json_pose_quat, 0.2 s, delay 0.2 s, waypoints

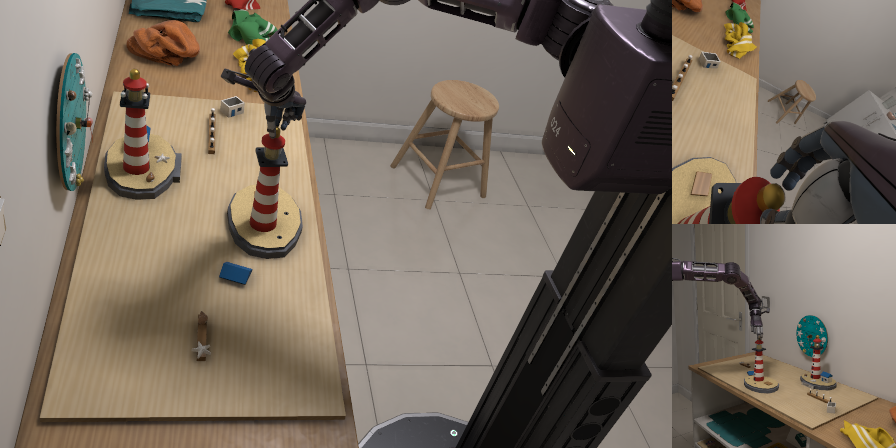R 492 -353 284, 0 0 -100, -52 -86 0, 24, tips 10 21 104, 21 58 105, 5 57 104, -8 34 49, -18 35 44. Base. Camera 669 784 1032, -22 -74 -64, -98 14 17
{"arm": {"position": [0.492, -0.353, 0.284], "rotation": [0.002, 0.963, -0.269, -0.001], "gripper": 0.024, "thumb": [0.010, 0.021, 0.104], "index": [0.021, 0.058, 0.105], "middle": [0.005, 0.057, 0.104], "ring": [-0.008, 0.034, 0.049], "little": [-0.018, 0.035, 0.044]}, "base": [0.000, 0.000, 0.000]}

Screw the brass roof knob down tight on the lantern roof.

{"arm": {"position": [0.491, -0.353, 0.295], "rotation": [0.005, 0.974, -0.226, 0.016], "gripper": 0.029, "thumb": [0.012, 0.018, 0.104], "index": [0.021, 0.060, 0.105], "middle": [0.005, 0.059, 0.105], "ring": [-0.008, 0.033, 0.052], "little": [-0.018, 0.033, 0.047]}}
